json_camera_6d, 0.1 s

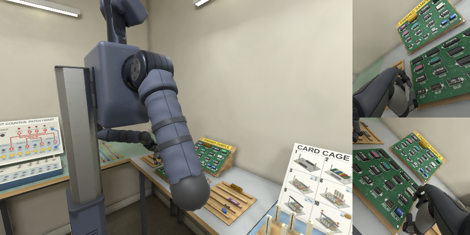R 74 328 807, -1 98 18, 63 -14 77, 20, tips 17 22 106, 17 72 108, 7 43 74, -10 40 66, -22 39 60. L -101 291 992, 0 98 18, -62 14 -77, 6, tips 18 -32 107, 18 -60 108, 7 -45 63, -10 -43 56, -22 -42 51. Base. Camera 506, 0 -98 -18
{"right": {"position": [0.074, 0.328, 0.807], "rotation": [-0.780, -0.120, 0.614, 0.625, -0.140, 0.768], "gripper": 0.020, "thumb": [0.017, 0.022, 0.106], "index": [0.017, 0.072, 0.108], "middle": [0.007, 0.043, 0.074], "ring": [-0.010, 0.040, 0.066], "little": [-0.022, 0.039, 0.060]}, "left": {"position": [-0.101, 0.291, 0.992], "rotation": [0.787, 0.113, -0.607, -0.617, 0.142, -0.774], "gripper": 0.006, "thumb": [0.018, -0.032, 0.107], "index": [0.018, -0.060, 0.108], "middle": [0.007, -0.045, 0.063], "ring": [-0.010, -0.043, 0.056], "little": [-0.022, -0.042, 0.051]}, "base": [0.000, 0.000, 0.000]}

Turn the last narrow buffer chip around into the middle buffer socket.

{"right": {"position": [0.115, 0.335, 0.769], "rotation": [-0.412, -0.160, 0.897, 0.911, -0.078, 0.404], "gripper": 0.020, "thumb": [0.017, 0.022, 0.106], "index": [0.017, 0.072, 0.108], "middle": [0.007, 0.043, 0.074], "ring": [-0.010, 0.040, 0.065], "little": [-0.021, 0.039, 0.059]}, "left": {"position": [-0.072, 0.297, 0.959], "rotation": [0.412, 0.161, -0.897, -0.911, 0.073, -0.406], "gripper": 0.000, "thumb": [0.018, -0.037, 0.103], "index": [0.019, -0.053, 0.105], "middle": [0.007, -0.045, 0.063], "ring": [-0.010, -0.043, 0.056], "little": [-0.021, -0.041, 0.052]}, "base": [0.000, 0.000, 0.000]}
